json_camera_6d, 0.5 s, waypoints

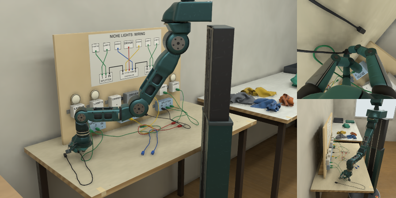R -353 267 1640, -30 58 76, -35 -80 48, 21, tips 0 29 106, 12 7 149, -11 6 149. Base. Camera 735, -1 -96 -28
{"arm": {"position": [-0.353, 0.267, 1.640], "rotation": [-0.888, 0.122, -0.443, -0.350, -0.803, 0.482], "gripper": 0.021, "thumb": [0.000, 0.029, 0.106], "index": [0.012, 0.007, 0.149], "middle": [-0.011, 0.006, 0.149]}, "base": [0.000, 0.000, 0.000]}

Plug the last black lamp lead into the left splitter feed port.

{"arm": {"position": [-0.231, 0.226, 1.651], "rotation": [-0.829, 0.099, -0.550, -0.392, -0.805, 0.446], "gripper": 0.006, "thumb": [0.000, 0.029, 0.106], "index": [-0.005, -0.004, 0.137], "middle": [0.006, -0.003, 0.136]}, "base": [0.000, 0.000, 0.000]}
